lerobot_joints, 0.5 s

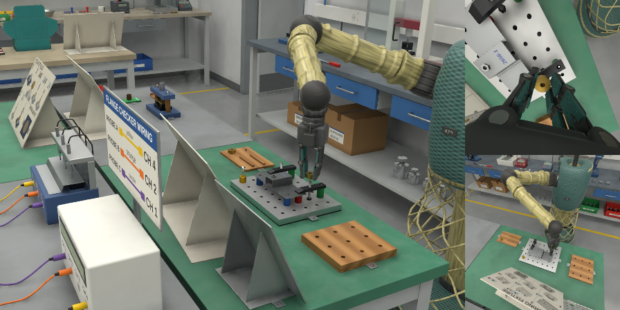R joints 114 26 65 94 112 75 -158, 776 -25 116, 0 1 -100, -61 79 1, 25. Torso joints 570. Camera 1745 1140 753, -48 -80 -37, -86 51 1
{"j1.pos": 114.5, "j2.pos": 25.7, "j3.pos": 64.8, "j4.pos": 93.8, "j5.pos": 112.1, "j6.pos": 75.3, "j7.pos": -157.5, "grip.pos": 22, "t1.pos": 570.0}

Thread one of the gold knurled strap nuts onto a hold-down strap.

{"j1.pos": 114.1, "j2.pos": 25.6, "j3.pos": 64.6, "j4.pos": 94.1, "j5.pos": 111.7, "j6.pos": 74.7, "j7.pos": -157.0, "grip.pos": 0, "t1.pos": 570.0}
